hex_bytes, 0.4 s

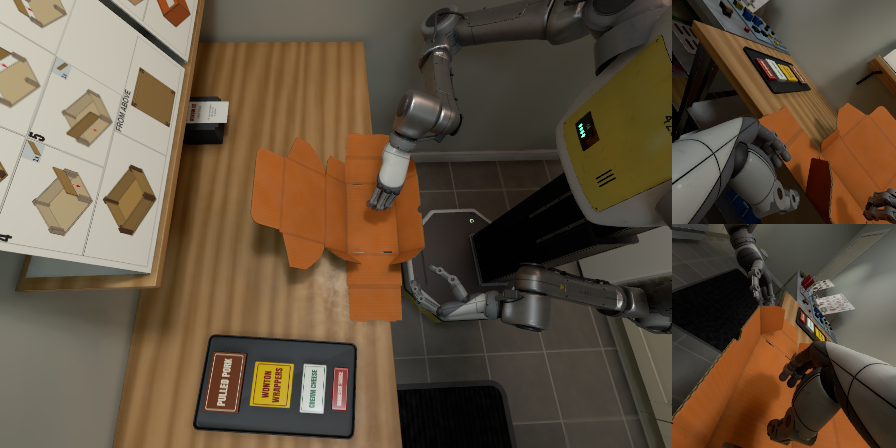R 142 750 365, -22 97 2, -20 -2 -98, 55, tips 13 16 134, 25 88 135, 6 87 135, -11 88 131. L 245 771 140, -56 29 77, 68 -37 63, 40, tips 14 -22 135, 25 -79 135, 6 -79 135, -11 -80 131. Base. Camera 814, 3 94 34, 100 -3 0

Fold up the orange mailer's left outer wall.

8417BD64E913996D0B5CD7F97D080180582C80080183380080082F8006AB68C97D89698F7379BE800800800800800800800800800800800800800800800
